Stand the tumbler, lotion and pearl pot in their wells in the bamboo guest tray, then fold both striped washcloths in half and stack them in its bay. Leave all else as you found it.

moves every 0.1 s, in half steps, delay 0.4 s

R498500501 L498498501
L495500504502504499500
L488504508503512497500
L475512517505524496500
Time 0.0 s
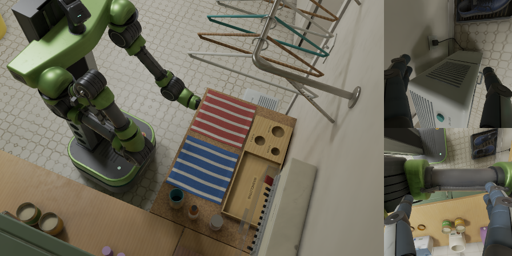C561 R416781420500600500588500453126t500425646i512574647m488574647e462803391 L578930464542588477423548542126t500575645i512426647m488426647e492867510

L460522527508540493500
L442530537512554492500
L428536546516568488500
L420536551519578489500
L415534555522582489500
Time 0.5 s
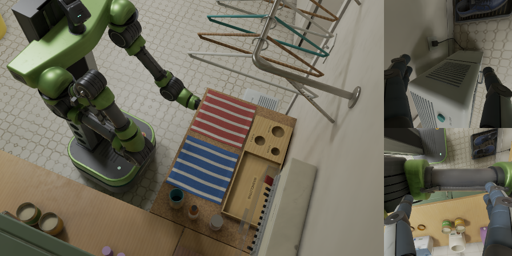C561 R416782419500600500588500453126t500425646i512574647m488574647e462803391 L577930464542588477425548545126t500575645i512426647m488426647e490869511

L414526556521584490500
L412518557522584492500
L412510557523584493500
L411504556525584495500
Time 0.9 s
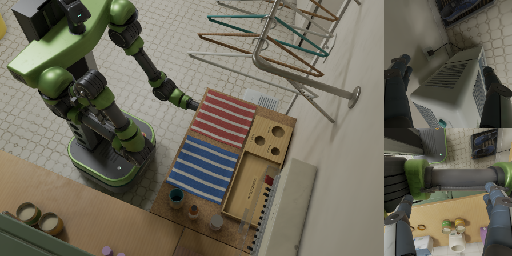C561 R416782420500600500588500453126t500425646i512574647m488574647e462803391 L566936471537588469449547572126t500575645i512426647m488426647e478878517

L411498556525584495500
L411492556525584495500
L411488556526584496500
L411484556526584496500
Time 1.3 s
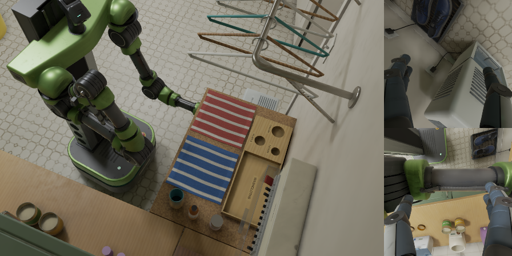C561 R416782420500600500588500453126t500425646i512574647m488574647e462803391 L552940480525590465492538592126t500575645i512426647m488426647e463886525

L409482554529582496500
L411482556529582496500
L411480553529582496500
L412478554527582498500
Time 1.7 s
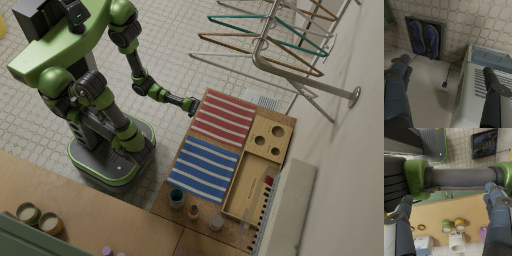C561 R416782420500600500588500453126t500425646i512574647m488574647e462803391 L537939489512594469537525590126t500575645i512426647m488426647e449891533

L417478550527578498500
L426480545524570498500
L441484535520556499500
L457488527514540498500
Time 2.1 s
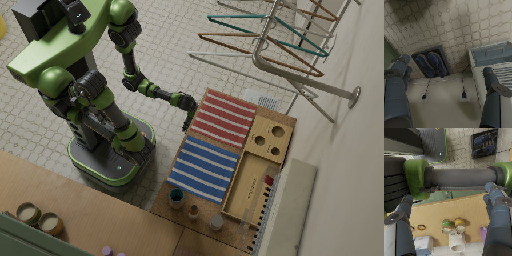C561 R416782420500600500588500453126t500425646i512574647m488574647e462803391 L522936498502598481575511566126t500575645i512426647m488426647e435892541

L473492515510526499500
hold
L494498502
L497500503
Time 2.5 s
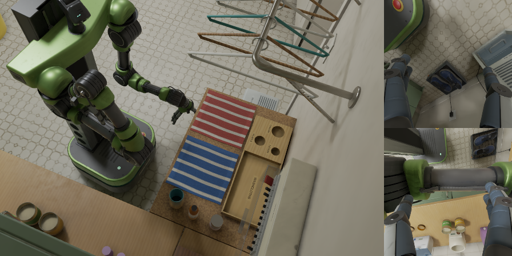C561 R416782420500600500588500453126t500425646i512574647m488574647e462803391 L511933505498600494594503535126t500575645i512426647m488426647e422890549

hold
hold
hold
hold
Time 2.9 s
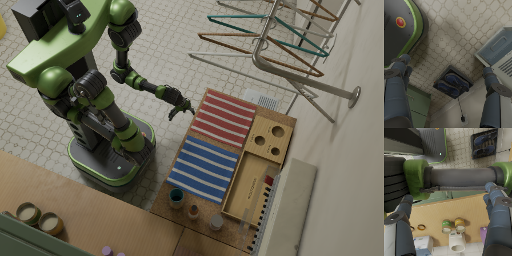C561 R416782420500600500588500453126t500425646i512574647m488574647e462803391 L506932508498600500598502521126t500575645i512426647m488426647e419890551

R498496501 L500498500
R498492501e500494500 L500492500e502494499
R497484503e500486500 L500484500e502486499
R497476503e500478500 L498476501e500476500
R497468503e500470500 L498468501e500468500
R498460501e500464500 L498460501e500460500
R498452501e500456500 L500452500e500452500
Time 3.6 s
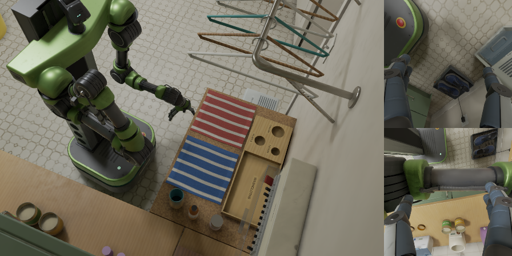C561 R416781419500600500588500453126t500425646i512574647m488574647e462803391 L506932508498600500598502521126t500575645i512426647m488426647e419889551

R498446501e500448500 L500444500e502446499
R498438501e500440500 L500438500e502444499
R498430501e500432500 L498430501e502444499
R498434501e500436500 L498434501e502444499
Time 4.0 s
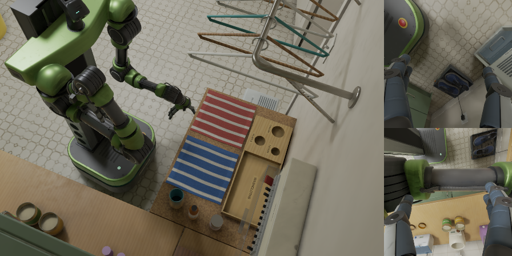C561 R416776420500600500588500453126t500425646i512574647m488574647e462798391 L506927508498600500598502521126t500575645i512426647m488426647e419885551

R498438501e500440500 L498438501e502444499
R496444501e500446500 L498444501e500444500
R497444500e500446500 L498444501e500444500
R496444501e500446500 L498444501e500444500
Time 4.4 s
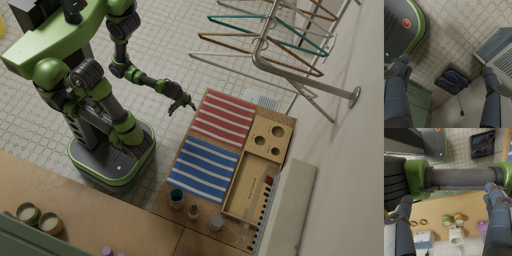C561 R416767420500600500588500453126t500425646i512574647m488574647e462788391 L506918508498600500598502521126t500575645i512426647m488426647e419876551

R498444501e500446500 L498442501e502444499
R498442501e500444500 L500442500e502444499
R498440501e501444502 L500440500e502444499
R498442501e501444502 L500442500e502444499
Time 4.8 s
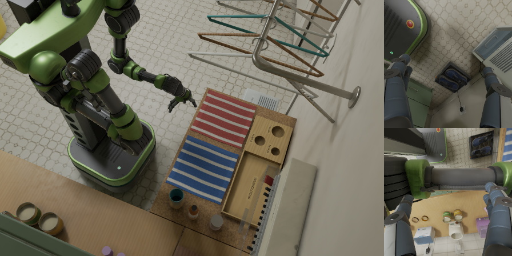C561 R416757419500600500588500453126t500425646i512574647m488574647e462778391 L506908508498600500598502521126t500575645i512426647m488426647e419867551

R497442503e501444502 L498442501e500444500
R497444503e500446500 L498444501e500444500
R497446503e500448500 L498446501e500444500
R498444501e500446500 L498444501e500444500
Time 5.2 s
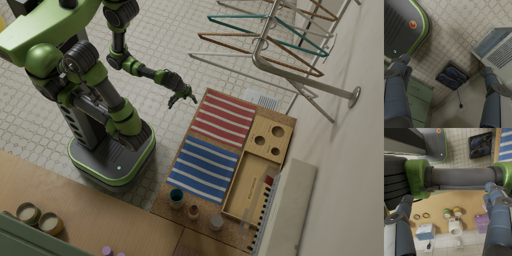C561 R416747419500600500588500453126t500425646i512574647m488574647e462769391 L506898508498600500598502521126t500575645i512426647m488426647e419857551

R498444501e500446500 L498444501e500444500
R498444501e500446500 L498444501e500444500
R497442503e500444500 L497442500e502444499
R497444503e500446500 L497442500e502444499
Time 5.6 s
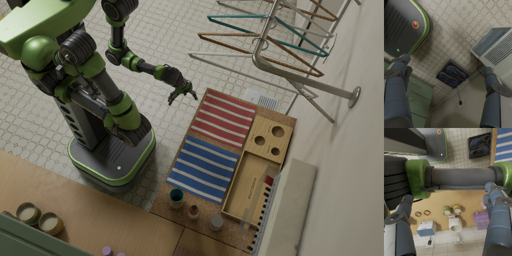C561 R416738420500600500588500453126t500425646i512574647m488574647e462760391 L506889508498600500598502521126t500575645i512426647m488426647e419848551

R498440501e500444500 L498440501e502444499
R498444501e500446500 L498442501e502444499
R498446501e500448500 L498446501e502444499
R497444503e500446500 L500444500e502444499
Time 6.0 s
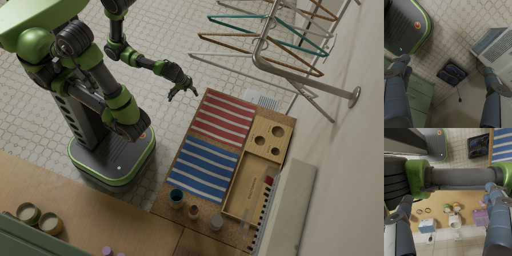C561 R416729420500600500588500453126t500425646i512574647m488574647e462751391 L506880508498600500598502521126t500575645i512426647m488426647e419839551

R497442503e500444500 L500442500e502444499
R497440503e500442500 L500440500e502444499
R498442501e500444500 L498442501e502444499
R498442501e500446500 L498442501e500444500
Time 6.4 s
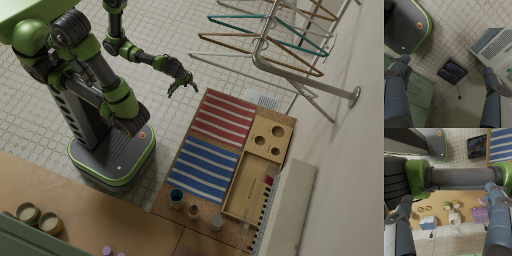C561 R416720420500600500588500453126t500425646i512574647m488574647e462741391 L506871508498600500598502521126t500575645i512426647m488426647e419830551

R497444500e500448500 L498444501e500444500
R496444501e500446500 L498444501e500444500
R497444503e500446500 L498442501e500444500
R497442503e500446500 L498442501e500444500
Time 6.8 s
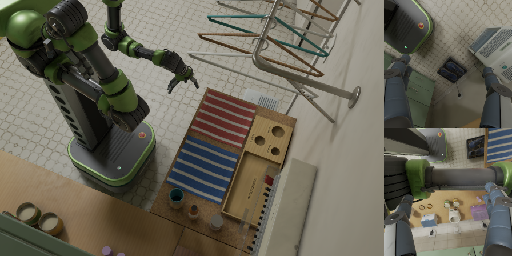C561 R416710420500600500588500453126t500425646i512574647m488574647e462732391 L506861508498600500598502521126t500575645i512426647m488426647e419820551

R498442501e500444500 L498442501e502444499
R498444501e500446500 L498444501e502444499
R498444501e500446500 L498444501e502444499
R497444503e500448500 L498444501e500444500
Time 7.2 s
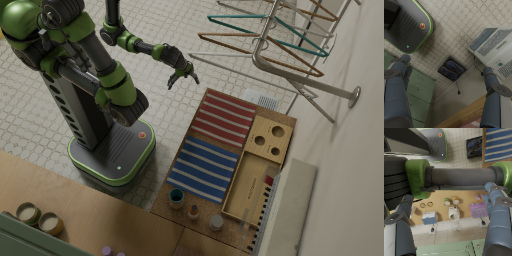C561 R416701419500600500588500453126t500425646i512574647m488574647e462723391 L506852508498600500598502521126t500575645i512426647m488426647e419811551

R497448503e500450500 L498448501e500444500
R497454503e500456500 L498454501e500444500
R497462503e500464500 L498462501e500450500
R498470501 L498470501e500462500
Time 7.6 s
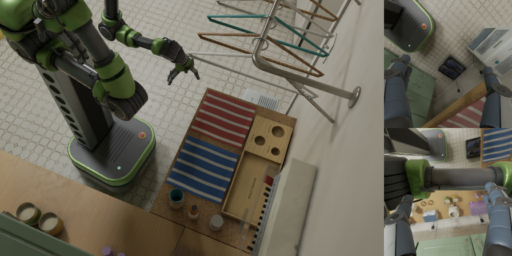C561 R416692419500600500588500453126t500425646i512574647m488574647e462714391 L506843508498600500598502521126t500575645i512426647m488426647e419802551

R498478501 L498478501e500476500
hold
hold
hold
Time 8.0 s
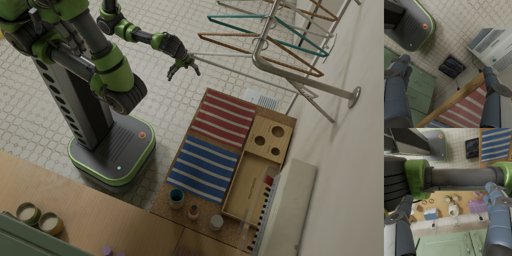C561 R416684420500600500588500453126t500425646i512574647m488574647e462706391 L506835508498600500598502521126t500575645i512426647m488426647e419793551

hold
R496494501 L497494500
R496484501e500486500 L497484500e502486499
R497466503e500468500 L498466501e502468499
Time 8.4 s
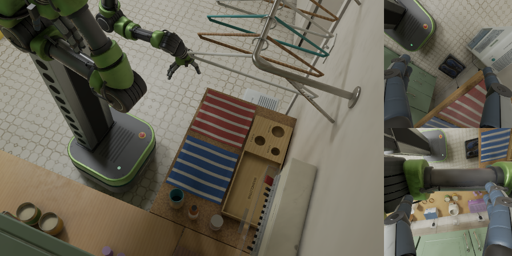C561 R416682419500600500588500453126t500425646i512574647m488574647e462703391 L506833508498600500598502521126t500575645i512426647m488426647e419790552

R497448503e501450502 L498448501e502452499
R497436503e501440502 L498436501e503446497
R497432503e500436500 L498432501e503446497
R498436501e500440500 L498436501e503446497
R498450501e500454500 L498450501e502446499
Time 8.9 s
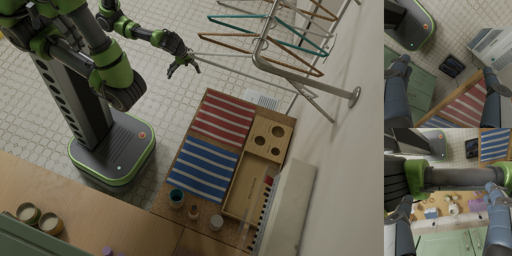C561 R416680419500600500588500453126t500425646i512574647m488574647e462701391 L506831508498600500598502521126t500575645i512426647m488426647e419788552

R498470501e500472500 L498470501e500458500
L498486501
hold
hold
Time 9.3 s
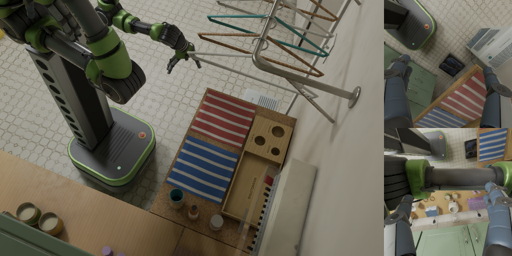C561 R416669420500600500588500453126t500425646i512574647m488574647e462691391 L506820508498600500598502521126t500575645i512426647m488426647e419779551

hold
R499504496498494504500t500502501i500499501m500499501
R502512487496488511500t500506502i500496501m500496501 L500498500
R506528474491478523500t500501500i500499500m500499500 L502498499
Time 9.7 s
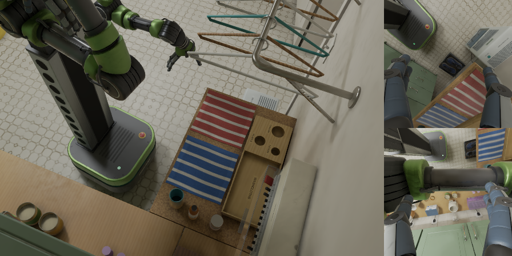C561 R416666419500600500588500453126t500425646i512574647m488574647e462687391 L506816508498600500598502521126t500575645i512426647m488426647e419774551

R512542458489468536500t500504501i500497501m500497501 L503500497
R517558443485456547500t500498499i500501499m500501499 L505500496499500498500
R524572432483446554500t500503501i500498501m500498501 L506500498
R527580424480440557500t500500499i500499499m500499499 L506500498
R529586420479438558500t500501500i500499500m500499500 L505500496
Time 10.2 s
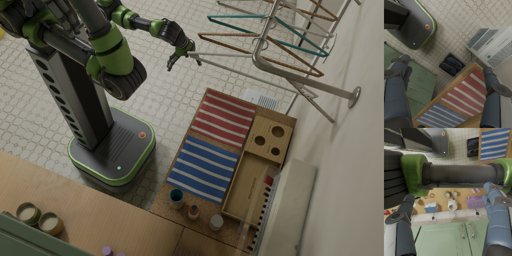C561 R416667417495600498590504457125t500429647i512571648m488571648e463692394 L506816508498600500598502521126t500575645i512426647m488426647e419774551

R530590416477436559500t500503501i500497501m500497501 L506500495
R532594414479436558500t500503499i500497499m500497499 L506498495
R533596413480434559500t500502499 L506498495
R536598413481434558500t500501499i500498499 L506500495
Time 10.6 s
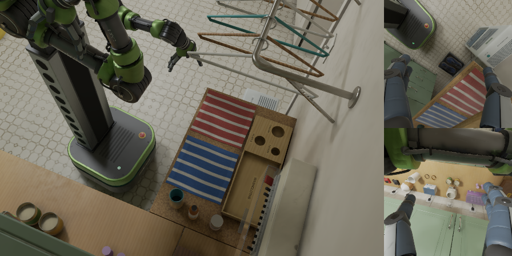C561 R420678406469594485594529482123t500430647i512570648m488570648e464716407 L508817507499600500598501521126t500575645i512426647m488426647e419774551

R538600412481432558500t500503499i500497499m500497499 L506500495
R538602412482432555500t500503501i500498501m500498501 L508500493
R538604412483432557500t500502500i500498500m500497500 L508500493
R538604415484432556500t500501500 L508500493
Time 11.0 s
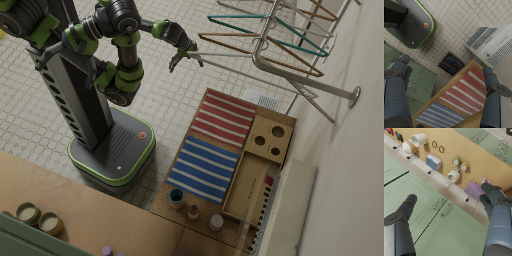C561 R424691394451579463584555506117t500433647i512567648m488567648e450744421 L509817507499600500598501521126t500575645i512426647m488426647e421774550

R536606416487430556500t500505501i500495501m500495501 L506500495
R536608419489430554500t500503500i500496500m500496500 L508500493
R534608423489428554500t500503499 L508500493
R534608426492428555500i500498499m500497499 L508500493
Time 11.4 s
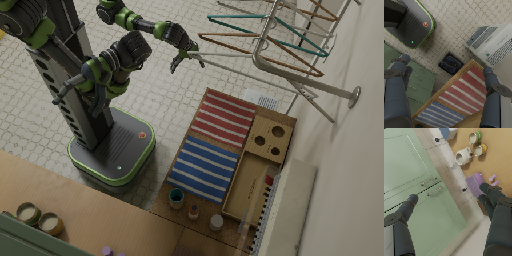C561 R430707379447556437555580525112t500435646i512564647m488564647e424766431 L510817506499600500598501521126t500575645i512426647m488426647e422775549

R531610431494428555500t500503499i500497499m500497499 L506500495
R529610438496428554500t500502500i500499500m500499500 L509500495
R526610444497428555500t500507501i500495501m500495501 L509500495
R522610452500428555500t500502500i500499500m500499500 L509500495
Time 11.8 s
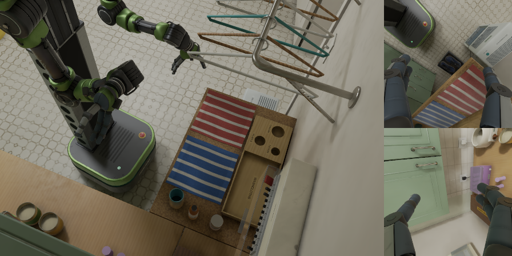C561 R438725363463533413510594532103t500439646i512559647m488559647e394775439 L512817504499600500598501521126t500575645i512426647m488426647e424775548

R517610462503428558500t500503500i500497500m500497500 L509502495
R513610473506430559500 L509502495
R505610485506430559500t500503500i500496500m500497500 L509502495
R496606495507432557500t500503500i500498500 L508500493
